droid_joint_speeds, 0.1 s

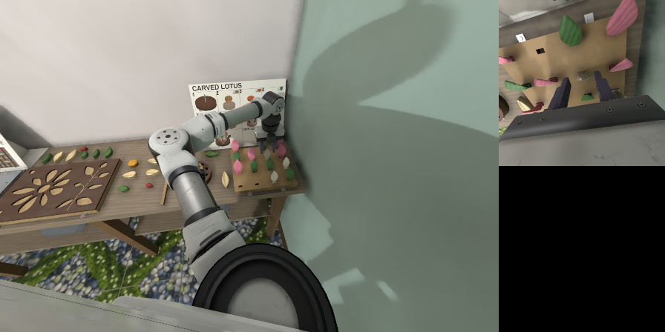R joints -48 94 92 92 86 88 119, 793 20 872, 0 0 -100, 31 -95 0, 44. Torso joints 602. Base. Camera 247 12 1390, 64 10 -76, 16 -99 0

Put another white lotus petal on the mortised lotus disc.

[0.02, -0.09, 0.10, -0.01, 0.09, -0.09, -0.01, 0.60, -0.001, 0.000, 0.000, 0.00]
